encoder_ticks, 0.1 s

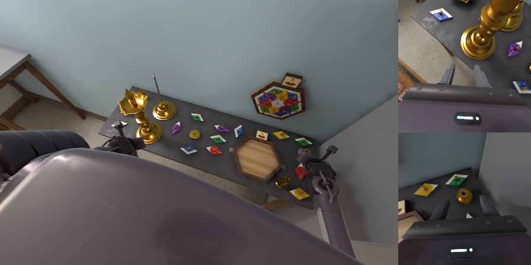R joints 5 20 -16 73 2 -30 -150, 600 -300 76, 71 -10 -69, -14 -99 0, 70. L joints -56 36 11 119 -1 -49 -109, 274 436 119, 36 34 -87, 68 -73 0, 44. Torso joints 874. Base. Camera 112 30 817, 43 22 -87, 45 -89 0
2104,2278,1861,2876,2068,1702,342,70,1415,2453,2176,3397,2037,1488,807,44,874,0,0,2048

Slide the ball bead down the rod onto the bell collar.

2118,2274,1857,2848,2067,1715,342,70,1416,2453,2176,3397,2037,1488,807,44,874,0,0,2048
